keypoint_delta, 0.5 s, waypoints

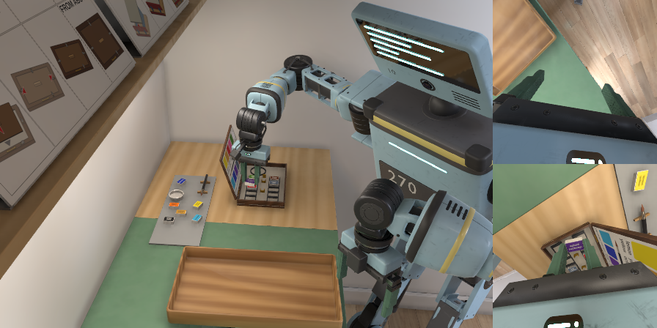R 19 842 1318, 0 100 2, -94 0 35, 31. L 234 705 701, 0 100 0, 56 0 -83, 110. Base. Camera 949, 0 51 86, 100 -1 0

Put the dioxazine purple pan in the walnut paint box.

R572547576472500515528501485 B500500500
